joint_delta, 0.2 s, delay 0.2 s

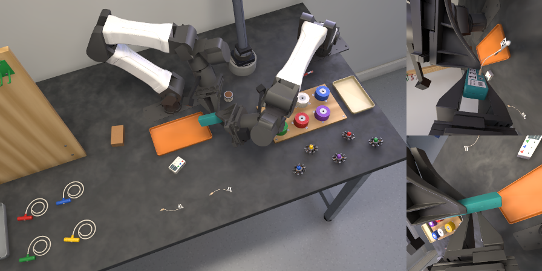R joints 58 -46 140 62 108 -95, 232 -205 928, 47 16 -87, -42 -83 -38, 12. L joints 52 49 54 47 30 20, 256 -197 939, -52 -74 -43, 45 19 -87, 29. Camera 802 -421 1863, -48 14 -87, 38 92 -6

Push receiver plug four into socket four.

R491475512498490424501 L500500500501500500490
